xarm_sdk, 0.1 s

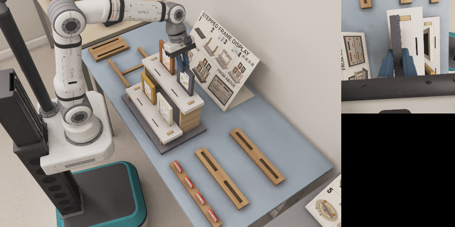R 505 5 324, 11 -33 -94, -96 -28 -2, 14. Base. Camera 205 -872 1252, 16 58 -80, 96 -27 0
arm.set_servo_cartesian([505.1, 4.7, 323.7, -178.9, -20.4, -74.3])
arm.set_gripper_position(106)
base.move(0.0, 0.0, 0.0)

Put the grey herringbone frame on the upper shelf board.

arm.set_servo_cartesian([506.2, 9.3, 318.9, -179.3, -22.1, -74.2])
arm.set_gripper_position(0)
